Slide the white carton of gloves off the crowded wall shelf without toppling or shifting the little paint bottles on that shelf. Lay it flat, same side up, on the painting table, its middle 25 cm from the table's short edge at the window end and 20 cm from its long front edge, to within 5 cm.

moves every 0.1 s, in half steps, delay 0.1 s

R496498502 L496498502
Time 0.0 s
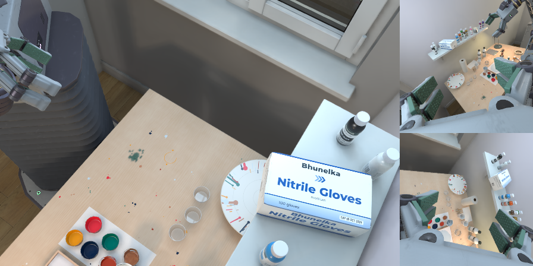C562 R439635338569572496540457419112e346665294 L449618449533544416408495461112e435677550

R503500501502500499500
R511502499508500498500
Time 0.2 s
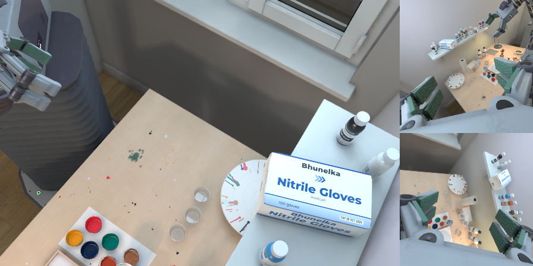C562 R439635338569572496540457419112e347665294 L449618449533544416408495461112e435677550

R523508497516500496500
R537514492522502495500
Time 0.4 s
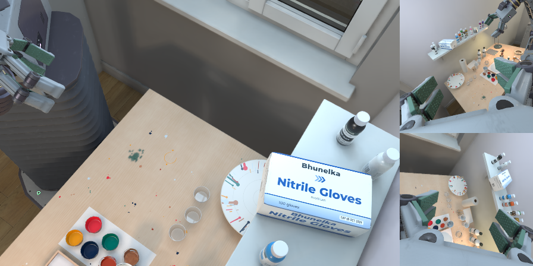C562 R442636337570572500540461417112e348667293 L448618449533544416408495461112e435676550

R551518489529502491500
R558522486534502491500
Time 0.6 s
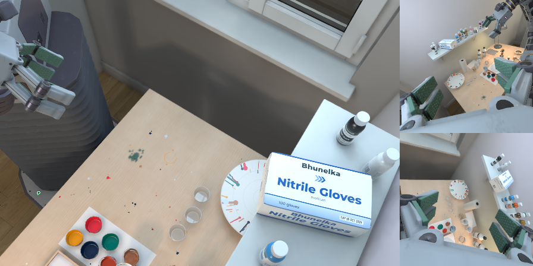C562 R447638336571570507538469413112e351670291 L448618449533544416408495461112e435677550

R563524483537504490500
R566524484537504490500
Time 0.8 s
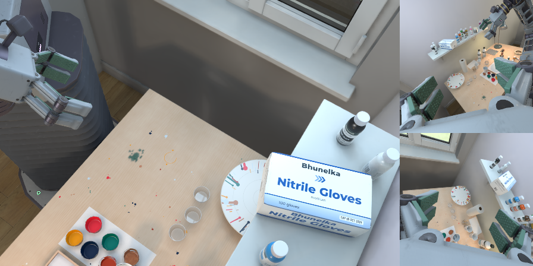C562 R455641334574566515537480409112e353675289 L449618449533544416408495461112e435677550

R566524484537504490500
R567526481536504488500
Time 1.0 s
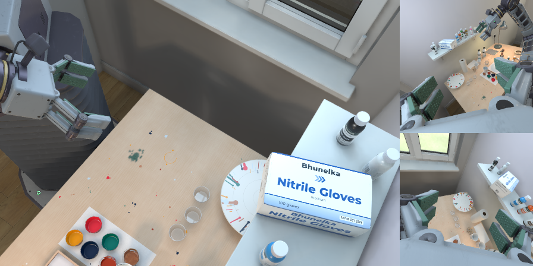C562 R462644333576561523535492407112e353679288 L449618448533544416408495461112e435676550

R569528477538504487500
R568530476536504488500
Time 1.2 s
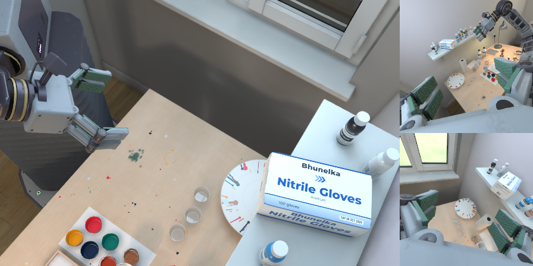C562 R470647330578554530534503406112e352682288 L448618449533544416408495461112e435676550

R569530473536504486500
R570532470536504486500
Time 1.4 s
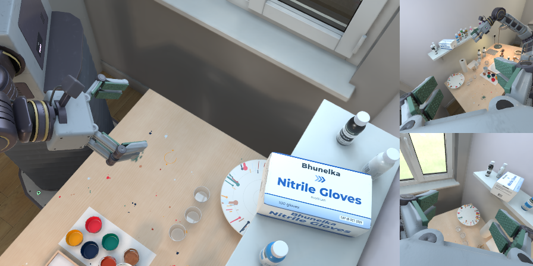C562 R477651328581546536534514407112e352684288 L449618449533544416408495461112e435676550

R570534470536506483500
R569534468535506482500
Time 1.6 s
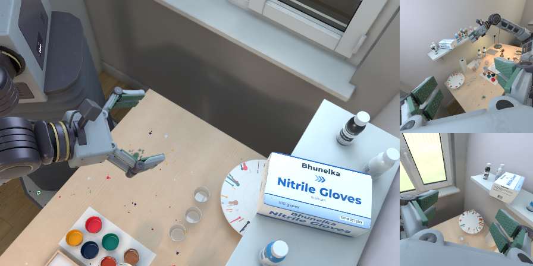C562 R485655325583537541533525409112e352686287 L449618449533544416408495461112e435676550

R563532469535508480500
R558528472534508478500
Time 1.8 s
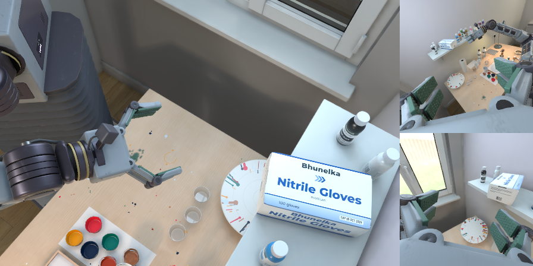C562 R492659321586526543533535412112e352688287 L449618449533544416408495461112e435676550

R550524479532510479500
R543520482533510481500
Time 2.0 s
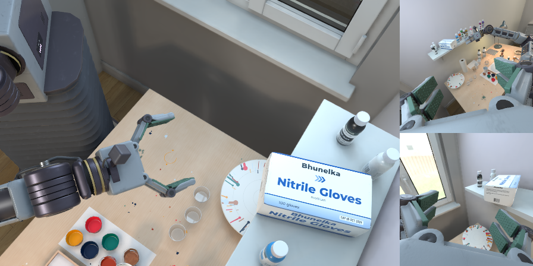C562 R498662319589515543534543416112e353690287 L449618449533544416408495461112e435676550

R534516487534512482500
R528510488534514482500
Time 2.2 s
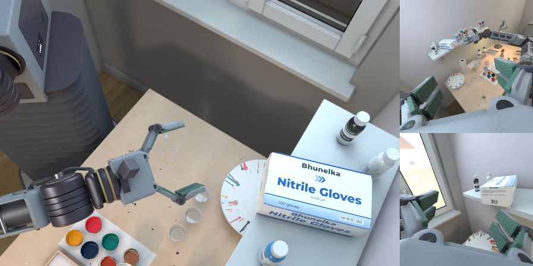C562 R502664318591504541533551421112e354693286 L449618449533544416408495461112e435676550

R522508491534516487500
R519506493535516489500
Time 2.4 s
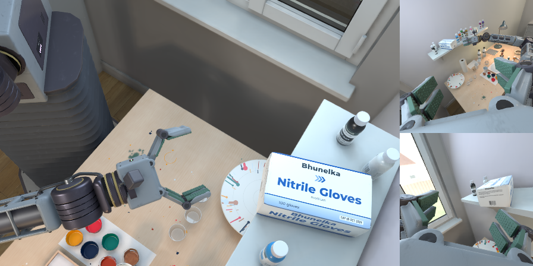C562 R505665316593495536532559426112e354694286 L449618449533544416408495461112e435676550

R515504494534518491500
R515500494535518493500
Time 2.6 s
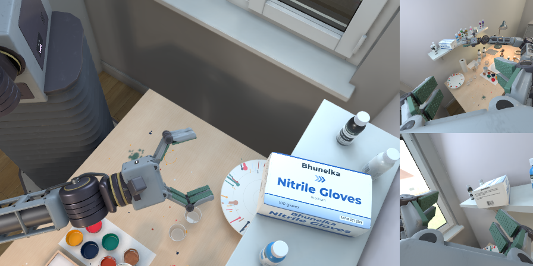C562 R507666315595487529529567432112e354693286 L449618449533544416408495461112e435676550

R514500497534518496500
R512500496532518497500
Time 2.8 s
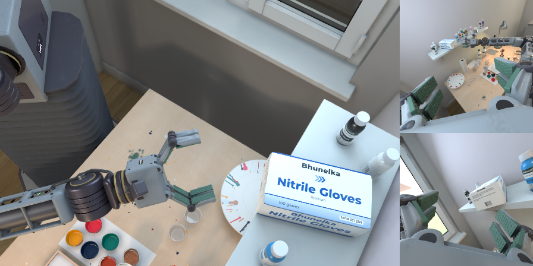C562 R509666315596483521526575439112e355689286 L448618449533544416408495461112e435676550

R510500497531518499500
R511498494532520501500
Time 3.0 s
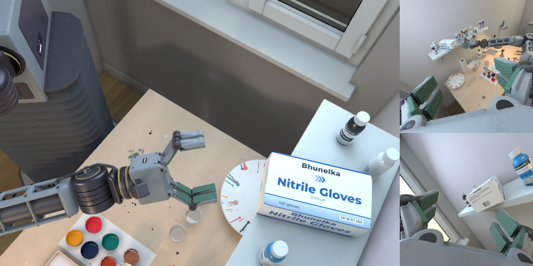C562 R511666314597481512522582447112e356684286 L449618449533544416408495461112e435676550

R512500496533520503500
R510500497533520503500
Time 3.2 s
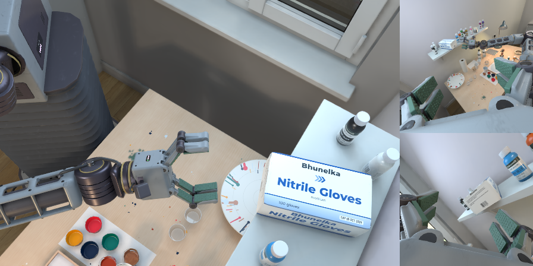C562 R512667313598482503518588456112e358678287 L448618449533544416408495461112e435676550

R508498498533520503500
R508500498532522506500e535492493
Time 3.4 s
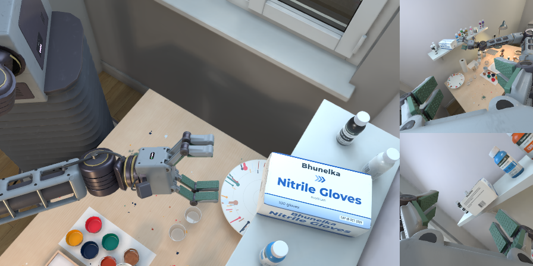C562 R513667313598483493513593466112e360675287 L449618449533544416408495461112e435676550

R510500497532522506500e538496491
R508498498532520506500e541500492
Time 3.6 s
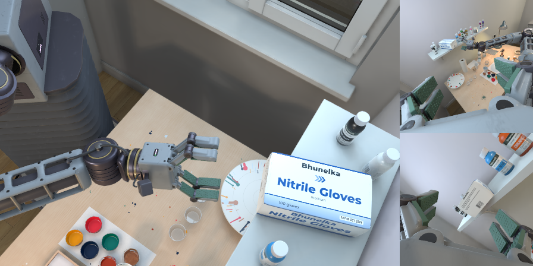C562 R515668312598487484509597476112e364675286 L449618449533544416408495461112e435676550

R508500498531518507500e538504491
R504500498526514507500e535510493
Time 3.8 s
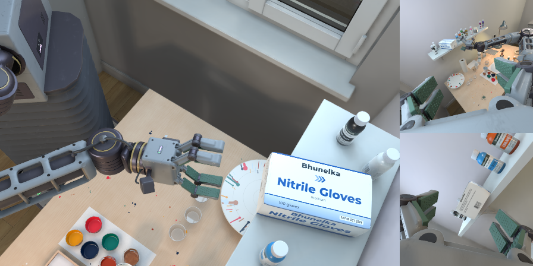C562 R516668312597492476505599487112e367675285 L449618449533544416408495461112e435676550

R502498499521512505500
R502494499516510505500
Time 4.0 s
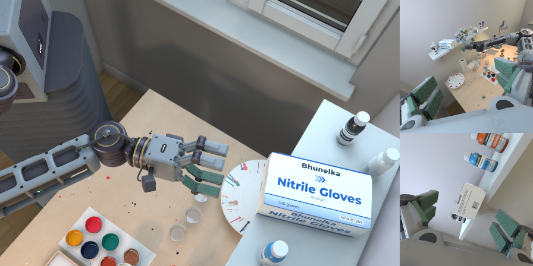C562 R516668311596497471502600495112e370676285 L449618449533544416408495461112e435676550

R500496500511508503500
R498498501505504502500
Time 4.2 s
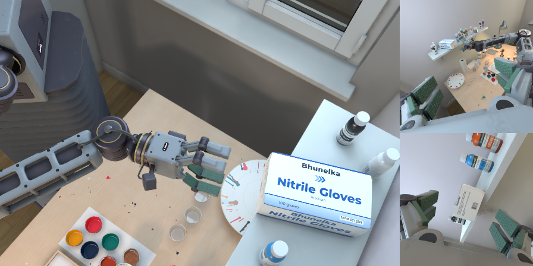C562 R517668311595500469500600499112e372677284 L448618449533544416408495461112e435676550

hold
hold
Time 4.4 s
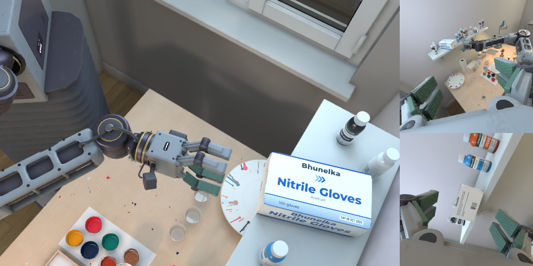C562 R517668311595500468500600500112e372677284 L448618449533544416408495461112e435676550

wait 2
R497494504
R496492505
R494492505
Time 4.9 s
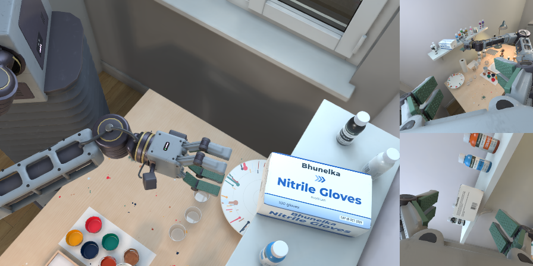C562 R517668311595500468500600500112e372677284 L449618449533544416408495461112e435676550

hold
hold
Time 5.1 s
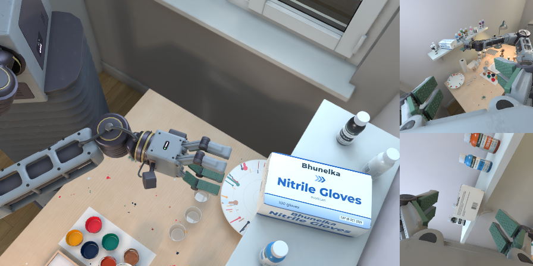C562 R517668311595500468500600500112e372677284 L449618449533544416408495461112e435676550

R496496502
R498496501
R507498505
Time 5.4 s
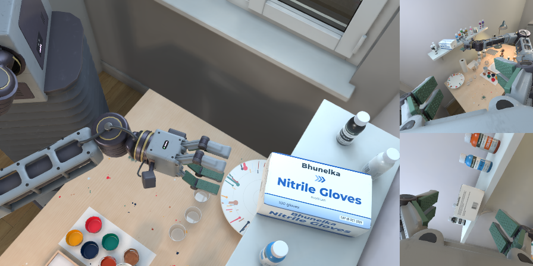C562 R517668311595500468500600500112e372677284 L449618449533544416408495461112e435676550

R522502511500500500495
R548506514
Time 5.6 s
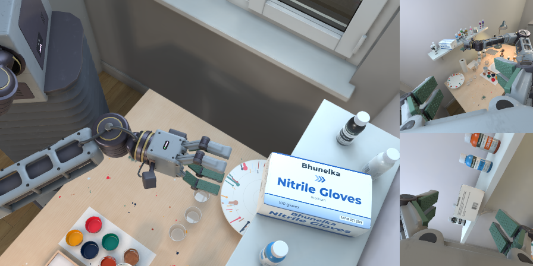C562 R518668312595500468500600500112e375678284 L448618449533544416408495461112e435676550

R568510510500500500486
R573508502
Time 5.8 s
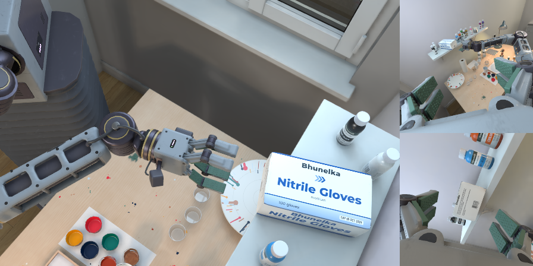C562 R524669313595500468500600500112e384683283 L448618449533544416408495461112e435676550

R563502495500500500476
R543496491
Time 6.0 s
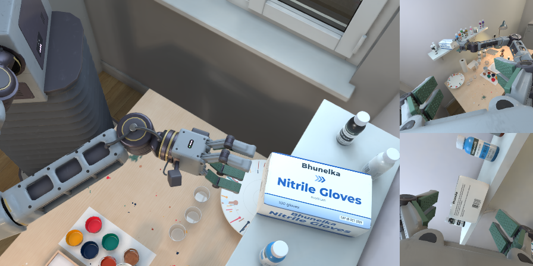C562 R532670313595501468499600500112e391687284 L449618449533544416408495461112e435676550

R524494494
R508494498
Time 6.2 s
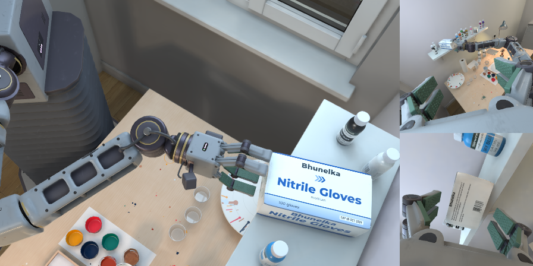C562 R537670312595501468499600500089e394689284 L449618448533544416408495461112e435676550

hold
hold
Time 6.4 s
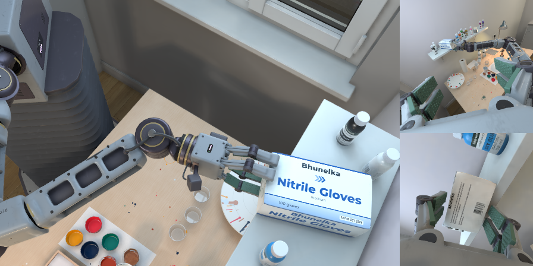C562 R537670311595500468500600500088e395689284 L448618449533544416408495461112e435676550

R498496501499500498482
hold
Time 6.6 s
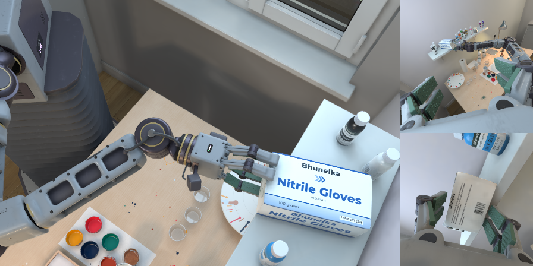C562 R537670311595500468500600500088e395689284 L448618449533544416408495461112e435676550

R496498502500500500500
hold
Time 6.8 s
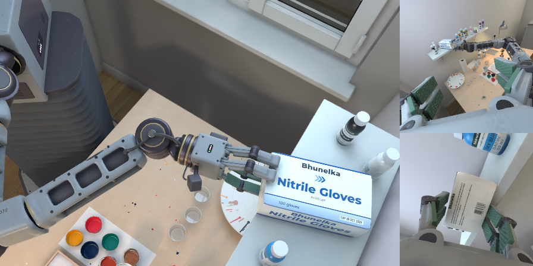C562 R537670311595500468500600500073e395689284 L449618449533544416408495461112e435676550

R496494502
R496494502502500499496
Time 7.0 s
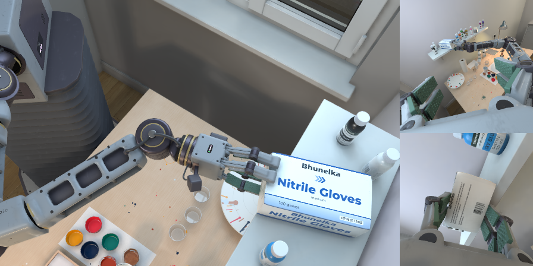C562 R537670311595500468500600500073e395689284 L449618449533544416408495461112e435676550

hold
R491494505
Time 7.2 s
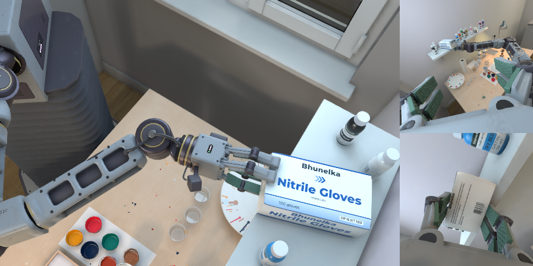C562 R537670311595500468500600500073e394689284 L449618449533544416408495461112e435676550

R485494506
R475494508
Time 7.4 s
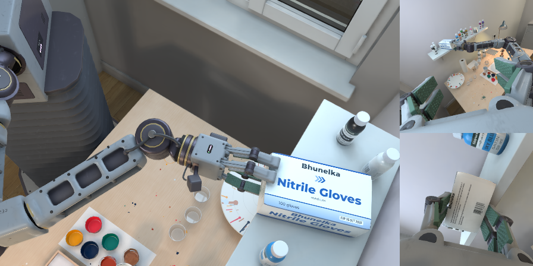C562 R537670311595500468500600500073e393689284 L449618448533544416408495461112e435676550

R469494509
R471494509
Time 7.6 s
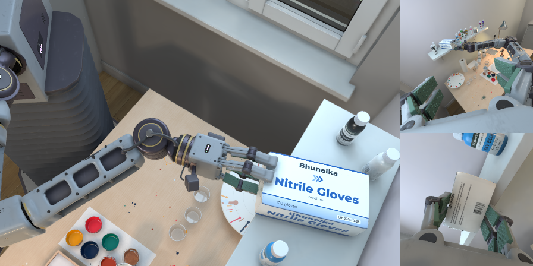C562 R535670312595500469500600500073e391687284 L449618448533544416408495461112e435676550

R479492507500500500515
R487494505
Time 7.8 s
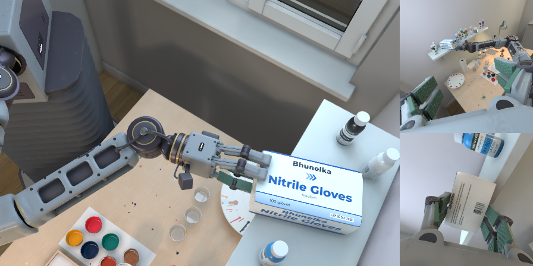C562 R532670313595500469500600500073e389686283 L448618449533544416408495461112e435676550

R493494504
hold
